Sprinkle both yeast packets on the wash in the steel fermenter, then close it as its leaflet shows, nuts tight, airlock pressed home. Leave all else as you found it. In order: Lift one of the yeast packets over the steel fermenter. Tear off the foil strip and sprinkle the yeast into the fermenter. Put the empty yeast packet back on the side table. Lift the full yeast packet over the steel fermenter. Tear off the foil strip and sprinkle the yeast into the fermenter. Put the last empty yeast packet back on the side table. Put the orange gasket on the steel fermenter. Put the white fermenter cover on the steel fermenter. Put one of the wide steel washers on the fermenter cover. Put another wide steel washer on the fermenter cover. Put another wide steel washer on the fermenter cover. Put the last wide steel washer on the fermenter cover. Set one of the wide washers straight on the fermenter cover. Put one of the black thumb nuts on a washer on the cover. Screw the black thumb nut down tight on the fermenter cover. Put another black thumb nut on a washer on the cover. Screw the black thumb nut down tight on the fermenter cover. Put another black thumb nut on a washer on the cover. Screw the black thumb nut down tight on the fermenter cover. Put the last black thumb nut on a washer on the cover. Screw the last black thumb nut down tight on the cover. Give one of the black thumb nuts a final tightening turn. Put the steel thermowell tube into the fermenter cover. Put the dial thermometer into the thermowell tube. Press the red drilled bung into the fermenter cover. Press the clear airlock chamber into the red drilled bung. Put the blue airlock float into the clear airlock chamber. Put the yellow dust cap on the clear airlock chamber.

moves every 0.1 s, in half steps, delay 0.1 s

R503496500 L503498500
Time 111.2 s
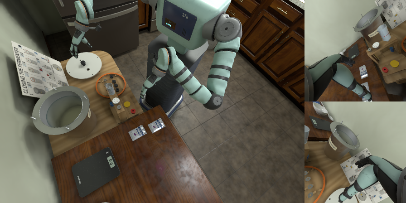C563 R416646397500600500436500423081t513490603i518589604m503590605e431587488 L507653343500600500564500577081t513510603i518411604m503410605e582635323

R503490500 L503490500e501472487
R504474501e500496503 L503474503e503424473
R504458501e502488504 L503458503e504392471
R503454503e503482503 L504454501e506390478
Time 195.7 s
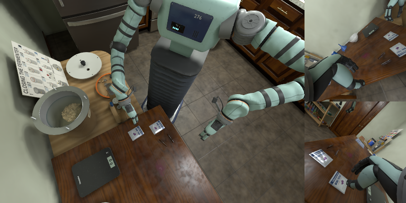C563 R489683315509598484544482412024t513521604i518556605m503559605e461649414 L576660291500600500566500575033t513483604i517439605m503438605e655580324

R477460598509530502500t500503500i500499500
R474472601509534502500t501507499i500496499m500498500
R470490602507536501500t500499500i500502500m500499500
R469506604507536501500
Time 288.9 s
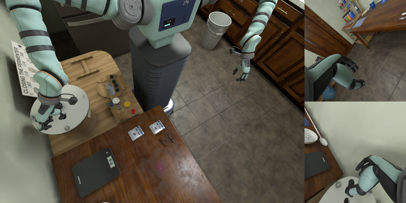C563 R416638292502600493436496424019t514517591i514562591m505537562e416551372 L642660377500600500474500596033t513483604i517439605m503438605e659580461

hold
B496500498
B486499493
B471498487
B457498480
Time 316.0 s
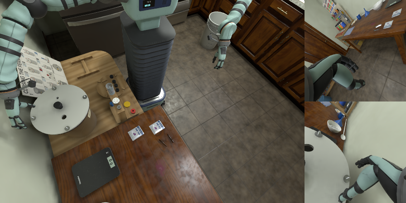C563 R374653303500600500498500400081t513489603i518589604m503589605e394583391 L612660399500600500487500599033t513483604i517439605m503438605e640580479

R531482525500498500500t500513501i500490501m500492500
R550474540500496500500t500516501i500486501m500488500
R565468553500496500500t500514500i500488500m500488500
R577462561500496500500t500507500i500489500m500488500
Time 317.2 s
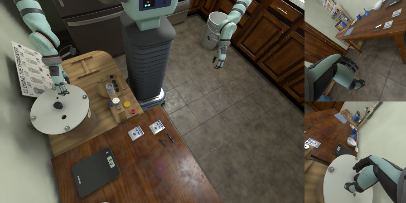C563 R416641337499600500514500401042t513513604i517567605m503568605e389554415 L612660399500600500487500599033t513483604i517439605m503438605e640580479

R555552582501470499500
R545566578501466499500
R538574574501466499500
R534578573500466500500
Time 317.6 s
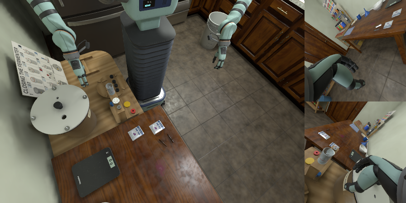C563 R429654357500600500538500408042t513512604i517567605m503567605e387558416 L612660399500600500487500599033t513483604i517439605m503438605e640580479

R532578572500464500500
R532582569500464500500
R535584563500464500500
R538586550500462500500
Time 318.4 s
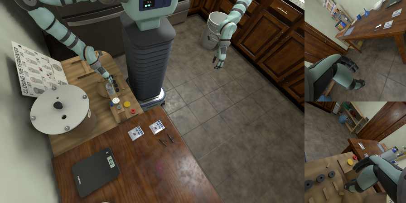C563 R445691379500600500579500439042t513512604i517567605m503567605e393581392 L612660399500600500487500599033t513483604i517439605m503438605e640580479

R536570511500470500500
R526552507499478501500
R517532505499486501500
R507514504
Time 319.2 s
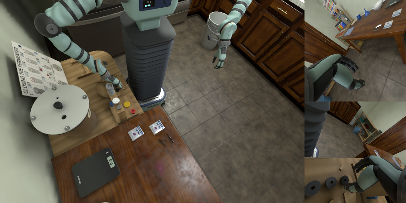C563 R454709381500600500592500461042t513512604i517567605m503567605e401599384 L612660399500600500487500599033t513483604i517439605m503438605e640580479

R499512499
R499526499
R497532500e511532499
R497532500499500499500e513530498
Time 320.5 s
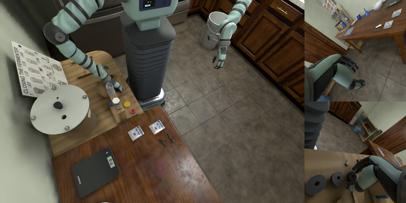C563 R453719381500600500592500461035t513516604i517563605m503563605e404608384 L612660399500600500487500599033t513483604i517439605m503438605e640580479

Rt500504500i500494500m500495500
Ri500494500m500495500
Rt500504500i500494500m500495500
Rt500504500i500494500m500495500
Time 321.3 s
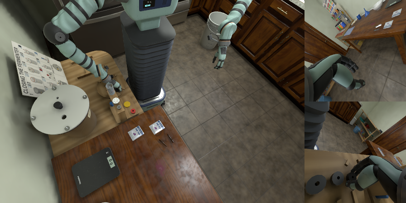C563 R453719381500600500592500461023t513518605i518554605m503553606e404608384 L612660399500600500487500599033t513483604i517439605m503438605e640580479

Rt501514497i500492498m500499499
Rt501514497i500492498m500497499
R500496500i499491498m500496499
R500480500
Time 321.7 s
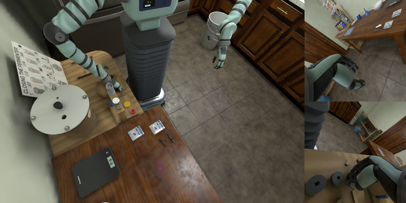C563 R453719381500600500592500461020t513521604i518553606m503554605e404608384 L612660399500600500487500599033t513483604i517439605m503438605e640580479

R499460501500502500500t501513497m501496498
R496436499500506500500i500490497
R493416496500514500500t501514496m500496498e478428504
R488406495500524500500
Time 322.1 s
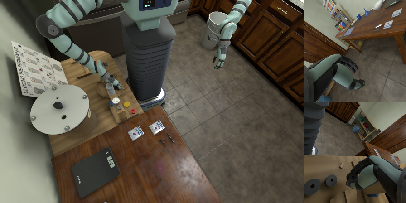C563 R453709380500600500590500457020t513521604i518553606m504554605e401601384 L612660399500600500487500599033t513483604i517439605m503438605e640580479

R485402492500534500500
R482402490500538500500
R480402490500538500500
R478404488500538497500
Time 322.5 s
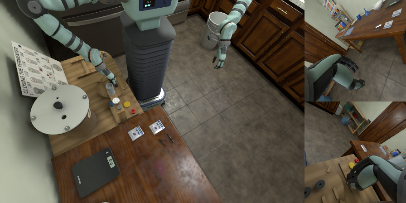C563 R449688378500600500577500436020t513521604i518553606m503554605e395583390 L612660399500600500487500599033t513483604i517439605m503438605e640580479

R475406486499538499500
R469414483500538500500
R461422481500538500500
R452430476500538500500
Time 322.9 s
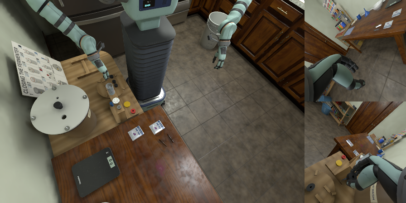C563 R442667374500600500553500415020t513521604i518553606m503554605e387565409 L612660399500600500487500599033t513483604i517439605m503438605e640580479

R446436473500538500500
R440444468499538499500
R431454463500538500500
R423462460500538500500
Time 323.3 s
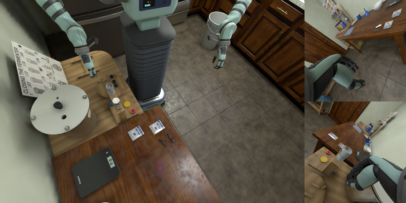C563 R429655367501600500526500403020t513521604i518553606m503554605e386557423 L612660399500600500487500599033t513483604i517439605m503438605e640580479

R416468456499538501500t502514497
R413474454499536501500
R408478453499536501500
R404480451499538501500
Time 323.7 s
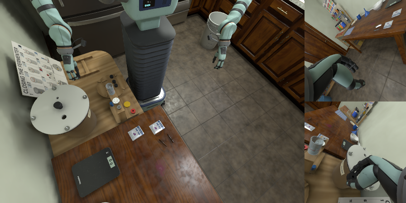C563 R410650356500600500498500400020t513521604i518553606m503554605e387553426 L612660399500600500487500599033t513483604i517439605m503438605e640580479

R405482453500538500500
R416484456499534501500
R427484461499530501500
R445486472499522501500
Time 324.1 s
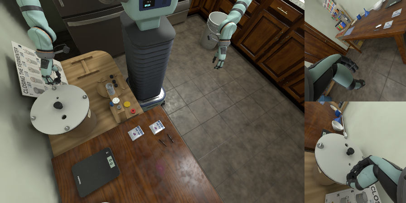C563 R391646346501600500472500404020t513521605i518553606m503554605e388552422 L612660399500600500487500599033t513483604i517439605m503438605e640580479

R464490484499514501500
R483494492500508500500
hold
R500496503500500503500
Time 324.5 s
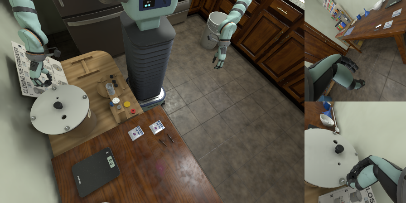C563 R386646344501600500466500406020t513521605i518553606m503554605e388552421 L612660399500600500487500599033t513483604i517439605m503438605e640580479

hold
hold
hold
hold
R500508503498500496500
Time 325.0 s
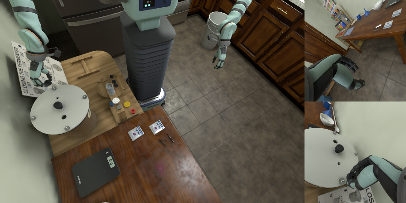C563 R386646344500600500466500406020t513521605i518553606m503554605e388552421 L612660399500600500487500599033t513483604i517439605m503438605e640580479

R500518503495500493500
R499520501497500495500
R499518501
R501514501
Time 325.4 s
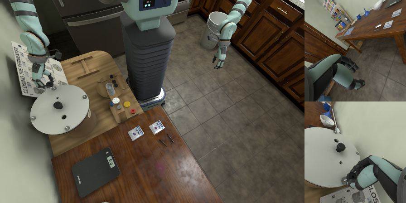C563 R386650344503600498466499406020t513521605i518553606m503554605e387554419 L612660399500600500487500599033t513483604i517439605m503438605e640580479

R500510503
R500508503
R500506503
hold
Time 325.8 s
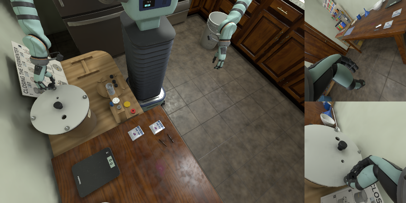C563 R386653344503600498466500406020t513521605i518553606m503554605e387556418 L612660399500600500487500599033t513483604i517439605m503438605e640580479

hold
hold
R501502501
R501508501
R500506503
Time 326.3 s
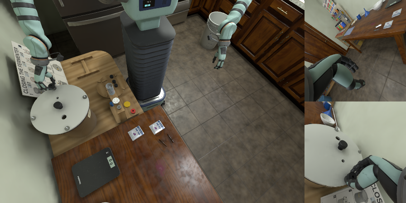C563 R386654344503600498466499406020t513521605i518553606m503554605e387557417 L612660399500600500487500599033t513483604i517439605m503438605e640580479

hold
hold
hold
R500496503499500499500t501507498i499495498m501498499
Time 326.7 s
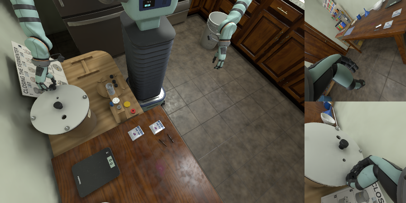C563 R386655344503600498466499406020t513521605i518553606m503554605e387557417 L612660399500600500487500599033t513483604i517439605m503438605e640580479

Rt500499500i500499500m500499500
Ri500501500m500501500
Rt500499500i500502500m500502500
Rt500498500i500502500m500503500
Rt500497500i500503500m500503500
Rt500493500i500510500m500508500
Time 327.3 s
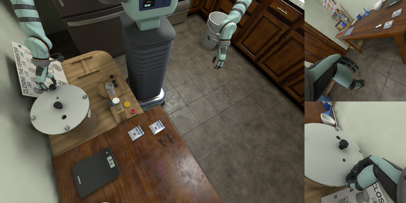C563 R386655344504600498466499406026t513518605i518556606m503557605e387557417 L612660399500600500487500599033t513483604i517439605m503438605e640580479

Rt500493500i500511499m500510500
Rt500496500
hold
Ri499501500
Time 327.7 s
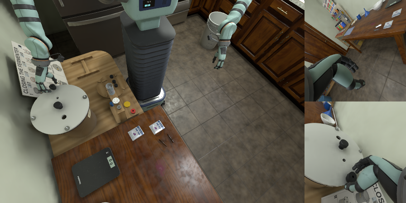C563 R386655344504600498466499406041t513512605i518566605m503566605e387557417 L612660399500600500487500599033t513483604i517439605m503438605e640580479

hold
R497498497
R492498488
R496498480
R509498481
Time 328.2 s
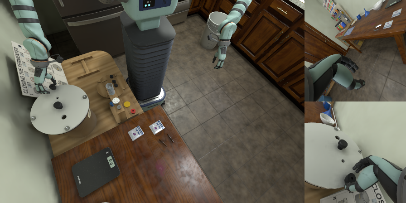C563 R385655342504600498466499406043t513511605i517566605m503567605e387558416 L612660399500600500487500599033t513483604i517439605m503438605e640580479

R513498479
R507498471t501505500
R494496471t502507500
R483496474t500509499
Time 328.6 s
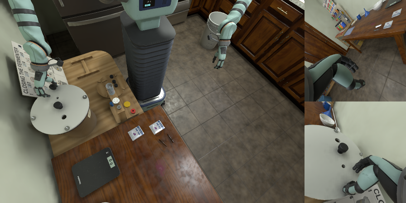C563 R387655336504600498466499406048t515506605i517566605m503567605e387560412 L612660399500600500487500599033t513483604i517439605m503438605e640580479

R472498486t498510499
R466498502t496508499
R467498516t494504500
R476498527t493500500
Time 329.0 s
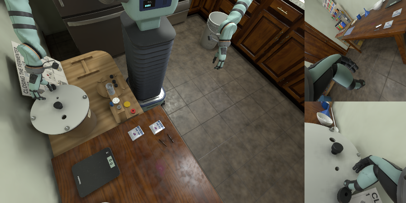C563 R382655334504600498466499406036t517518604i517566605m503567605e387561411 L612660399500600500487500599033t513483604i517439605m503438605e640580479

R491498534t493496500
R506498535t495493501
R520498526t497491501
R529496515t500490501
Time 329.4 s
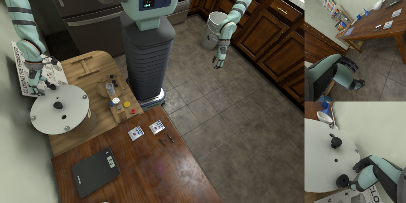C563 R380655340504600498466499406035t509519603i517566605m503567605e387559414 L612660399500600500487500599033t513483604i517439605m503438605e640580479

R531496504t503491501
R531498490t506492501
R524498479t508496501
R511498472t509501501
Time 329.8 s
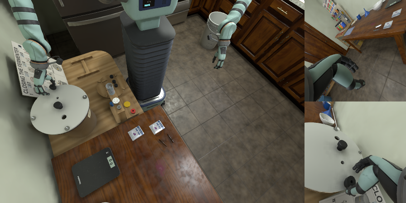C563 R386655340504600498466499406048t506506604i517566605m503567605e387559414 L612660399500600500487500599033t513483604i517439605m503438605e640580479

R496496472t508505501
R485496475t505509500
R472496486t502511500
R467498500t498512500
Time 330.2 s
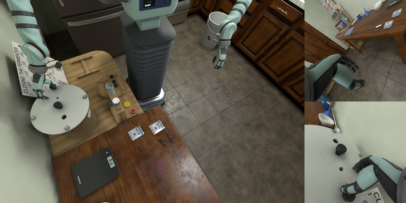C563 R384655334504600498466499406047t521507605i517566605m503567605e387561411 L612660399500600500487500599033t513483604i517439605m503438605e640580479

R468498514t495509500
R476498527t493504500
R486500533t491499500
R500500535t489493500
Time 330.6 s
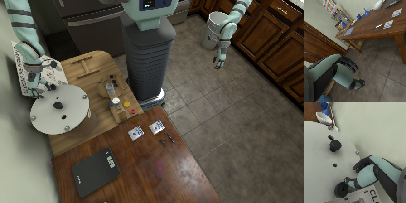C563 R380655337504600498465499406029t518525603i517566605m503567605e387560413 L612660399500600500487500599033t513483604i517439605m503438605e640580479

R516500530t491487501
R529498518t495483501
R534496507t499484501
R533496490t504487501
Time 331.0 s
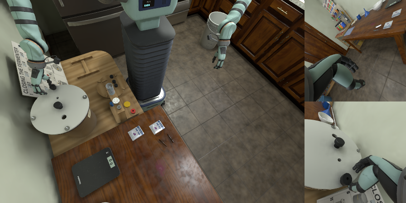C563 R383656341504600498466499406039t505515603i517566605m503567605e387559415 L612660399500600500487500599033t513483604i517439605m503438605e640580479

R524498479t507493501
R511498472t509499501
R496496472t508503501
R483498477t506507501
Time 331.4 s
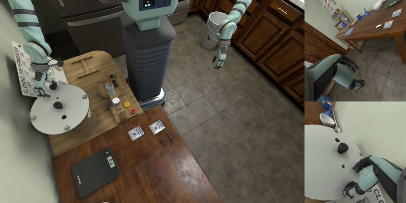C563 R387655337504600498466499406053t511501604i517566605m503567605e387560412 L612660399500600500487500599033t513483604i517439605m503438605e640580479

R472498486t503510500
R466498499t499513500
R467498513t495513500
R473498527t490509500
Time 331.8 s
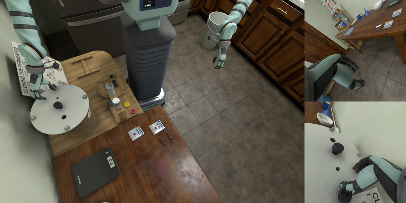C563 R383655334504600498465499406044t525510604i517566605m503567605e387561410 L613660399500600500487500599033t513483604i517439605m503438605e640580479

R485500535t487503500
R499500537t488496501
R514500532t489489501
R528498520t493484502e495502514
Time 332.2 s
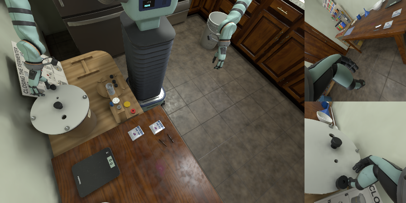C563 R380656340504600498465499406030t509524603i517566605m503567605e387559415 L611660399500600500487500599033t513483604i517439605m503438605e640580479

R532496515t498484502
R528496517t502487501
R517496518t505491501
R506496511t505500500
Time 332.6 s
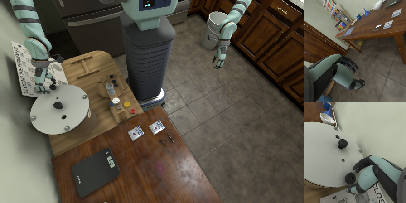C563 R385655343504600498466499406045t507509604i517566605m503567605e386559417 L612660399500600500487500599033t513483604i517439605m503438605e640580479

Rt505504500
hold
Rt502503500
hold
